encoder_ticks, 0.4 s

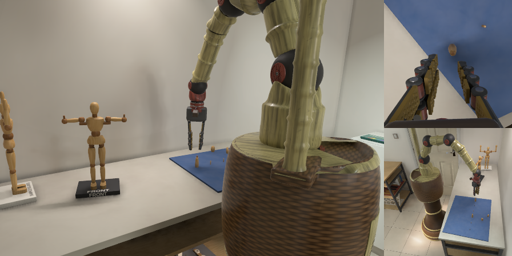R joints 34 26 47 72 1 35 26, 533 -329 943, 0 1 -100, -87 -50 -1, 30. Torso joints 378. Base. Camera -144 776 1341, 52 -82 -24, -84 -54 3
2429,2341,2583,2866,2059,2449,2339,30,378,0,0,2048

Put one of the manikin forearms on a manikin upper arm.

2438,2362,2584,2852,2049,2439,2308,30,378,0,0,2048
